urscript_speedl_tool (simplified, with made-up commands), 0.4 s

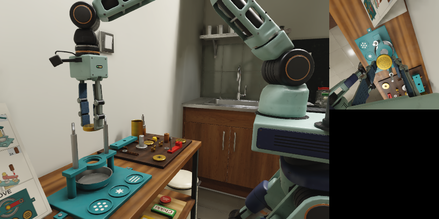R -210 131 563, 1 100 0, -82 0 58, 50. Base. Camera 339, 0 17 99, 100 -1 0

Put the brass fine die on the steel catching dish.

speedl(in_tool([0.009, 0.000, 0.168, 0.00, 0.00, 0.01]), a=5)
rq_move(179)
set_base([0.000, 0.000, 0.000])
